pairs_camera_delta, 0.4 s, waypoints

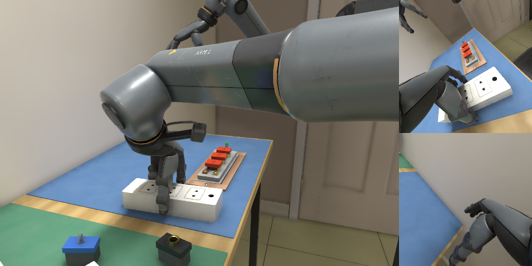R -37 -207 895, 1 95 30, -100 -1 8, 96, tips 17 -13 122, 29 106 123, 6 107 125, -18 107 121. L -55 113 548, 0 96 29, -15 29 -95, 47, tips 17 -3 124, 27 -90 125, 6 -44 75, -13 -40 66. Base. Camera 296, -1 -95 -30

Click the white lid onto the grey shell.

R: position x=+0 y=+0 z=+0 | L: position x=+0 y=+0 z=+0 grip=-28 thumb thumb_x=+0 thumb_y=-14 thumb_z=-9 index index_x=-1 index_y=+12 index_z=-8 middle middle_x=+0 middle_y=+0 middle_z=+0 ring ring_x=+0 ring_y=+0 ring_z=+0 | base forward=+0 left=+0 turn_left=+0.0
